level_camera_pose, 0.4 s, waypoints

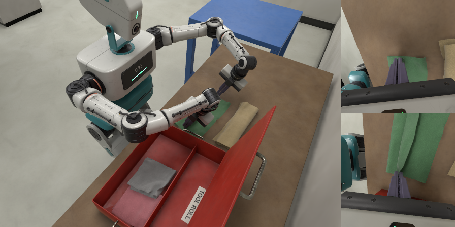R 79 863 667, -29 93 24, 73 37 -58, 2. L 261 862 877, -29 93 23, 72 37 -58, 2. Base. Camera 904, 0 76 65, 100 -1 0
R520716417471593524573537442002 L565715469471593523572537442002 B500500500

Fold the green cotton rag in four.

R521717416471593524572537442000 L566716468471593524572537442000
